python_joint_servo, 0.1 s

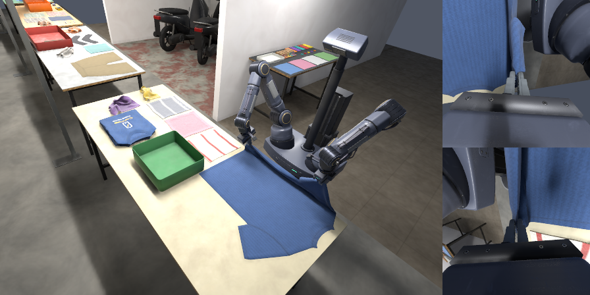R joints 14 23 10 123 -26 65 -71, 264 -249 80, -46 0 -89, 89 -1 -46, 4. L joints 12 5 13 120 -21 76 -77, 275 255 173, -32 0 -95, -95 1 32, 5. Torso joints 485. Base. Camera 1239 508 1045, -53 -55 -64, -76 64 8
right.servo_j([0.251, 0.393, 0.176, 2.147, -0.455, 1.134, -1.242])
right.gripper.move(0.004)
left.servo_j([0.204, 0.091, 0.219, 2.091, -0.358, 1.331, -1.353])
left.gripper.move(0.005)
torso.move(0.485)
base.move(0.000, 0.000, 0.000)

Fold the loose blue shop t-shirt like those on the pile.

right.servo_j([0.249, 0.434, 0.172, 2.102, -0.449, 1.174, -1.248])
right.gripper.move(0.000)
left.servo_j([0.199, 0.166, 0.217, 2.030, -0.365, 1.357, -1.341])
left.gripper.move(0.007)
